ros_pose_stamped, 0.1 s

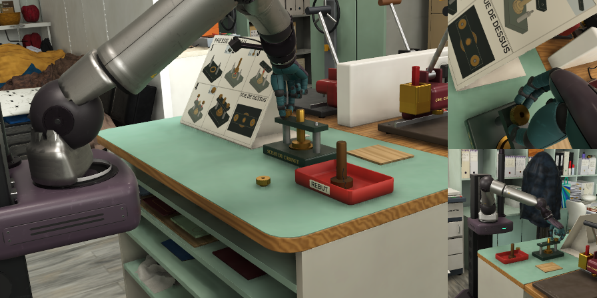R 599 235 107, -1 -3 -100, 69 72 -2, 31, tips 14 23 124, 23 69 125, 6 69 125, -10 40 63, -22 40 58. Camera -53 -908 382, 38 89 -27, 91 -41 -7
pose: {position: {x: 0.5988, y: 0.2353, z: 0.1069}, orientation: {x: 0.371, y: 0.929, z: -0.013, w: 0.001}}
gripper: {position: 0.0310}
thumb: {thumb_x: 0.0145, thumb_y: 0.0233, thumb_z: 0.1240}
index: {index_x: 0.0235, index_y: 0.0693, index_z: 0.1252}
middle: {middle_x: 0.0064, middle_y: 0.0694, middle_z: 0.1252}
ring: {ring_x: -0.0104, ring_y: 0.0403, ring_z: 0.0635}
little: {little_x: -0.0217, little_y: 0.0397, little_z: 0.0581}

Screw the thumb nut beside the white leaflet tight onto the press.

pose: {position: {x: 0.6005, y: 0.2341, z: 0.1096}, orientation: {x: 0.096, y: 0.995, z: -0.006, w: -0.001}}
gripper: {position: 0.0309}
thumb: {thumb_x: 0.0144, thumb_y: 0.0236, thumb_z: 0.1240}
index: {index_x: 0.0235, index_y: 0.0685, index_z: 0.1252}
ring: {ring_x: -0.0104, ring_y: 0.0403, ring_z: 0.0648}
little: {little_x: -0.0215, little_y: 0.0397, little_z: 0.0589}
